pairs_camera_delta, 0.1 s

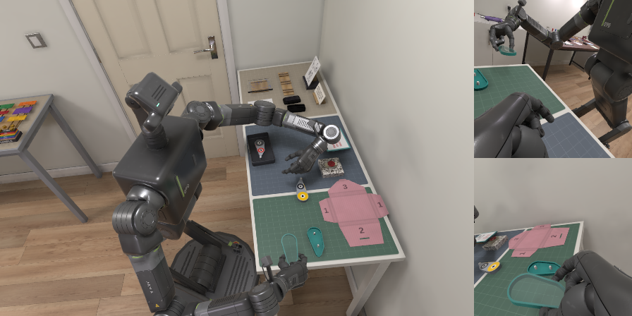R 181 330 1004, 3 -17 98, 99 -11 -5, 21, tips 14 24 125, 14 75 125, 6 45 63, -10 43 56, -22 42 51. L 205 30 1256, -69 30 65, 28 -72 63, 37, tips 15 -11 124, 15 -82 125, 6 -44 74, -10 -41 66, -21 -39 60. Base. Camera 1056, -11 -67 -73

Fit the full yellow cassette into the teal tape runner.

R: position x=+0 y=+0 z=+0 rotation rx=+0.1 ry=+0.0 rz=+0.0 grip=-15 thumb thumb_x=+3 thumb_y=+25 thumb_z=-7 index index_x=+3 index_y=-23 index_z=-6 middle middle_x=+0 middle_y=+0 middle_z=+0 ring ring_x=+0 ring_y=+0 ring_z=+0 little little_x=+0 little_y=+0 little_z=+0 | L: position x=+12 y=+18 z=-18 rotation rx=-0.3 ry=+12.2 rz=+8.0 grip=-1 thumb thumb_x=+0 thumb_y=+0 thumb_z=+0 index index_x=+0 index_y=+0 index_z=+0 middle middle_x=+0 middle_y=+0 middle_z=-1 little little_x=+0 little_y=+0 little_z=+0 | base forward=+0 left=+0 turn_left=+0.0
